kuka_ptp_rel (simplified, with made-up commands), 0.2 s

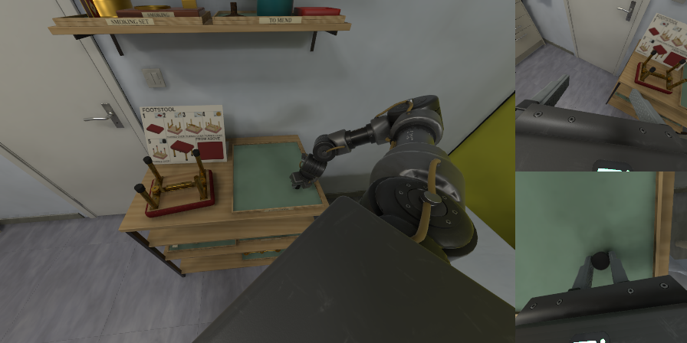R joints 90 81 -128 115 -42 -30 -39, 381 -541 846, 29 -15 -94, -45 -89 0, 29. L joints 2 108 27 138 -55 -6 -47, 473 393 1266, 79 -17 -59, -27 -96 -9, 110. Torso joints 789. Base. Head -41 46. Camera 111 -53 1486, 52 -45 -72, -66 -76 0

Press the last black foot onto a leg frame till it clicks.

R: PTP_REL {A1 0.74, A2 0.39, A3 0.45, A4 0.61, A5 -1.37, A6 0.06, A7 0.48}
R: GRIP(0.0)
L: PTP_REL {A1 0.08, A2 -0.07, A3 -0.02, A4 0.01, A5 -0.06, A6 0.02, A7 -0.02}
